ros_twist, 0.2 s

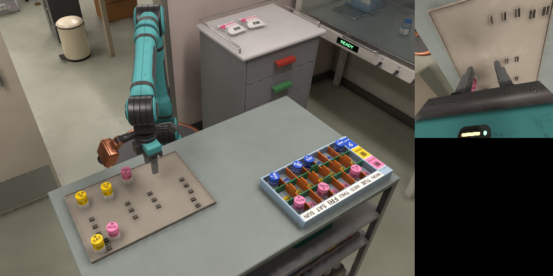R 550 -334 978, 0 1 -100, 99 -11 0, 46. Base. Camera 1380 -734 1869, -60 46 -65, 62 79 -2

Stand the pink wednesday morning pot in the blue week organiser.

twist: {linear: {x: -0.157, y: -0.156, z: -0.005}, angular: {x: 0.00, y: 0.00, z: 0.00}}
gripper: {position: 0.046}
cmd_vel: {linear: {x: 0.000, y: 0.000}, angular: {z: 0.00}}
